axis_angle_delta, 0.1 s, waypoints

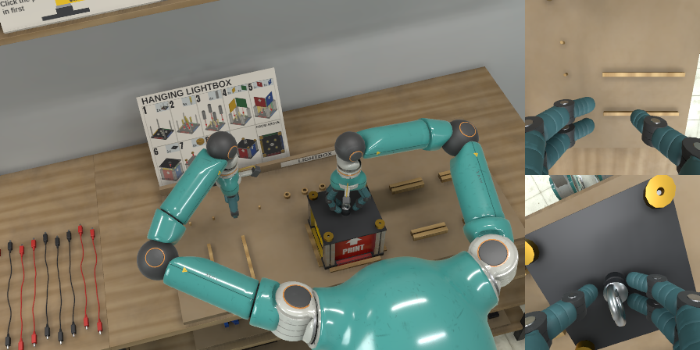R 396 11 172, 0 0 -100, 32 95 0, 28, tips 0 -23 146, 12 22 147, -12 22 146. L 457 304 205, 0 0 -100, -100 5 0, 34, tips 0 26 146, 12 -25 147, -12 -25 146. Base. Camera -558 350 1549, 63 -8 -77, -22 -97 -8

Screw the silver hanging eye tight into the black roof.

right position: 0.0 0.0 0.0; rotation: -0.04 0.00 1.00 1.9; gripper: 2.8; thumb: 0.0 0.0 0.0; index: 0.0 -0.1 0.0; middle: 0.0 0.0 0.0
left position: 0.0 0.0 0.0; rotation: 0.92 -0.36 -0.13 0.4; gripper: 3.4; thumb: 0.0 0.0 0.0; index: 0.0 -0.1 0.0; middle: 0.0 0.0 0.0
base: 0.0 0.0 0.0
